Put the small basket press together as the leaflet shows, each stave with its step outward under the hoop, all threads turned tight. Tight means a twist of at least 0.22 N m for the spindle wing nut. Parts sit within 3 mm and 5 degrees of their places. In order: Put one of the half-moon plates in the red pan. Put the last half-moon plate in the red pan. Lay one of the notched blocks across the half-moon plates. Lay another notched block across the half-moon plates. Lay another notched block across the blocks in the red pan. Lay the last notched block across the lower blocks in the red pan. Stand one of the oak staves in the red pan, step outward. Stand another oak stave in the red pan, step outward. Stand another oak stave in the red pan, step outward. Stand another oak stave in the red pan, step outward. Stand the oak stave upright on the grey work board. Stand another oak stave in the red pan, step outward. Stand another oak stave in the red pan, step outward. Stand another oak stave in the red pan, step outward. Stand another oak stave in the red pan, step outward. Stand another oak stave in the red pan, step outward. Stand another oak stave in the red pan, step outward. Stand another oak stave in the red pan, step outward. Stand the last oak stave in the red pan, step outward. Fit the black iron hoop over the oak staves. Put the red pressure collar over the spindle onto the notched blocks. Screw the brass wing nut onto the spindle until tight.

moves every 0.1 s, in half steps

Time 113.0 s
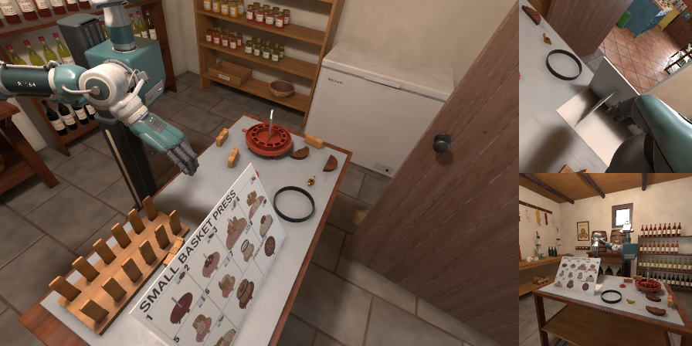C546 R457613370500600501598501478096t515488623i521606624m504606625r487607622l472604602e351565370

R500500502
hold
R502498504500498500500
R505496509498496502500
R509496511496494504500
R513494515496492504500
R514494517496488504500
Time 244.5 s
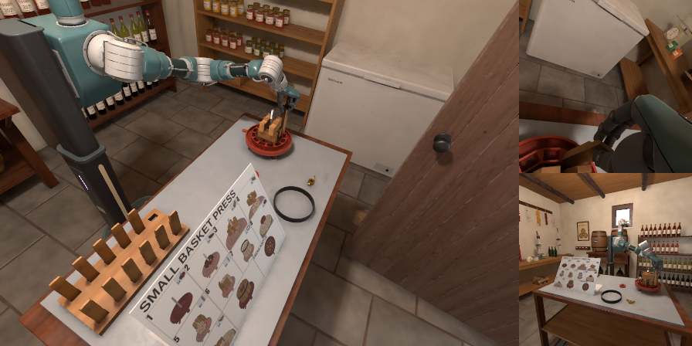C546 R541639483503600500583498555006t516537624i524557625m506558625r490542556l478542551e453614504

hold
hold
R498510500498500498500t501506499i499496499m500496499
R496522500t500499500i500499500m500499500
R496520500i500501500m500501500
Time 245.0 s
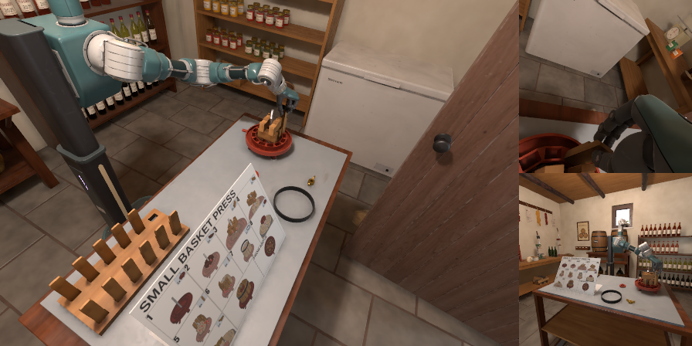C546 R541642483504600499583498555008t516535625i524558626m507558626r490542556l478542551e452616504

R496508500t500499500i500502500m500502500
Rt500499500i500503500m500503500
R496496500t500498500i500503500m500503500
R496486498t500492500i500508500m500508500r500500503l500500502
R496474498t500492500i500508500r500499504l500499503
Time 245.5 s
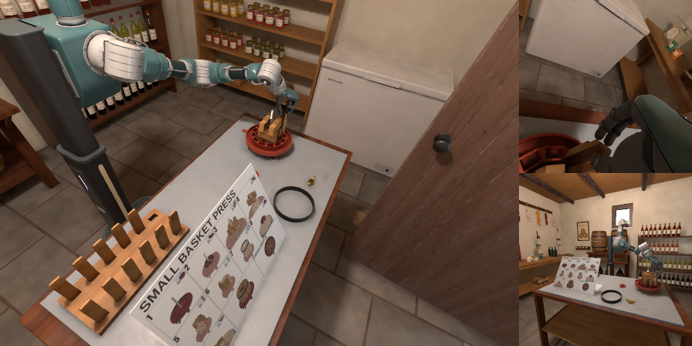C546 R541642483504600499583497555015t516532625i524562625m507563626r490542556l478542551e452616504

R493452491500502500500i500506500r500498507l501498506
R486434483500506500500t499497500e513466507
R468432457500510500500r500500504l500500503
R448446431500516500500r500500502l500500502
R434472408502522500500r500500502l500500502
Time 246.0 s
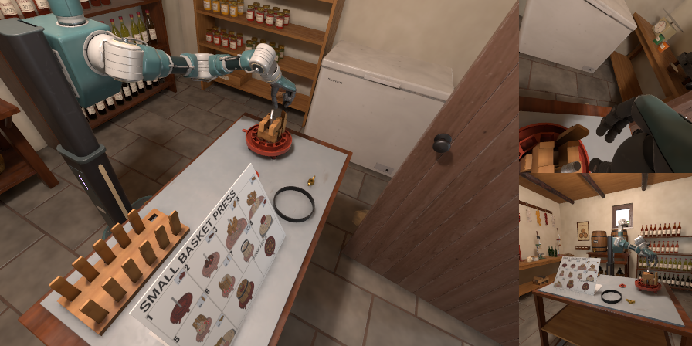C546 R534627472504600499588497547027t515526625i524568626m507568626r490541564l478540558e454610505

R425496395502524502500l501499502
R420512388500526502500r500500502e509518485
R420516386500526502500
R418516388500526502500
R420514386500528502500e537500471
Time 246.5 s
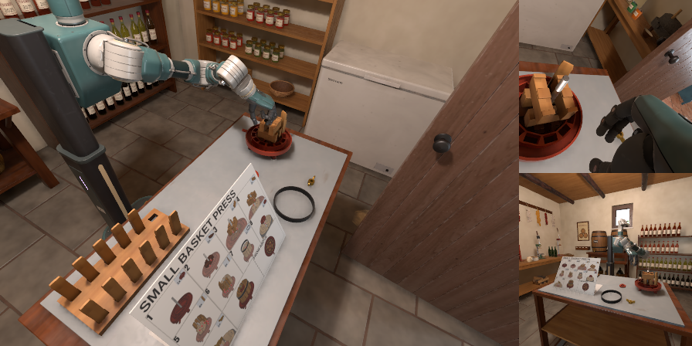C546 R514630442503600499597497525027t515526625i524568626m507568626r490541566l479539560e458615500

R420514386500528502500e550452481
R420514386500526502500e566414478
R418516388500526504500e578396459
R418516386500526504500e588388434
R418516386500526502500e589404406
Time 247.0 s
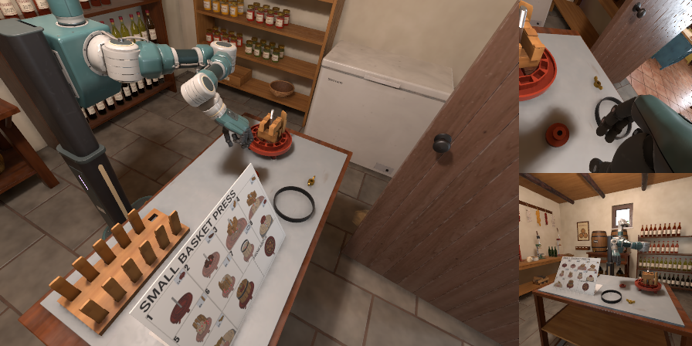C546 R496633415502600499600498503027t515526625i524568626m507568626r490541566l479539560e476593491

R416518386500528502500e580434377
R418516386500528504500e567458360
R420516388500526502500e556466349
R420516390500526502500e540484345
R418514390500526502500
